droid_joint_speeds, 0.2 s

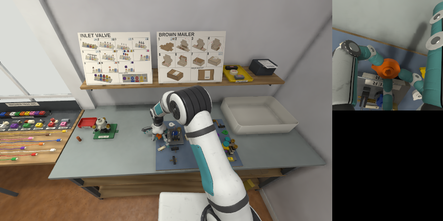R joints -26 45 96 0 39 59, 566 251 52, 0 0 -100, 84 -54 0, 36, tips 0 -24 132, 102 -33 139, 16 22 132, -15 21 132, -101 -33 139. Torso joints 758. Base. Camera 25 191 857, 71 1 -71, 2 -100 0

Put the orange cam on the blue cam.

[0.07, -0.45, 0.08, 0.00, 0.37, -0.18, 0.87, 0.000, 0.000, 0.000, 0.002, -0.002, -0.005, -0.002, -0.004, -0.005, 0.005, -0.003, -0.005, 0.017, 0.004, 0.010, -0.001, 0.000, 0.000, 0.00]
